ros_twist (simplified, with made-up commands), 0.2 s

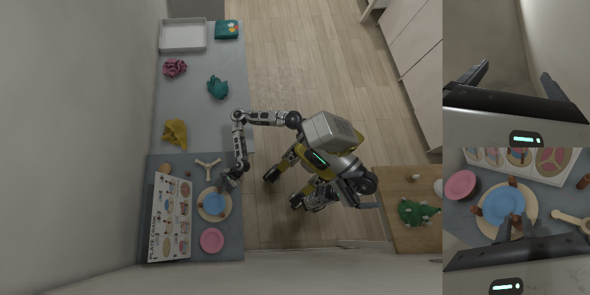R 548 -250 949, 74 -7 -67, -9 -100 0, 22. L 222 179 1440, -19 31 93, 19 94 -28, 110. Base. Camera 691 -27 2233, -23 -30 -93, -75 66 -3

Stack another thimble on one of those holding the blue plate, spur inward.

right_twist: {linear: {x: 0.002, y: -0.001, z: -0.005}, angular: {x: 0.00, y: 0.00, z: 0.00}}
right_gripper: {position: 0.000}
left_twist: {linear: {x: 0.000, y: 0.000, z: 0.000}, angular: {x: 0.00, y: 0.00, z: 0.00}}
left_gripper: {position: 0.110}
cmd_vel: {linear: {x: 0.000, y: 0.000}, angular: {z: 0.00}}
